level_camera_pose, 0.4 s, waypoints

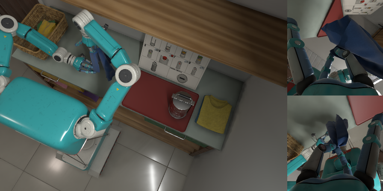R -252 946 602, 0 100 0, -17 0 -99, 0, tips 0 -6 122, 95 0 109, 0 7 122, -95 0 109. L -302 1162 587, 89 31 -32, 40 -23 89, 0, tips 0 5 125, 96 0 108, 0 -7 127, -96 0 109. Base. Camera 1330, 0 94 34, 100 0 0
R437736400500600500483500401000t500500500i500500500m500500500r500500500 L424791397589531468540477589000t500500500i500500500m500500500r500500500 B500500500

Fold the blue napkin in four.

Rt500503498i501500498m500495498r499500498 Lt500470474i494500505m500548459r506500505
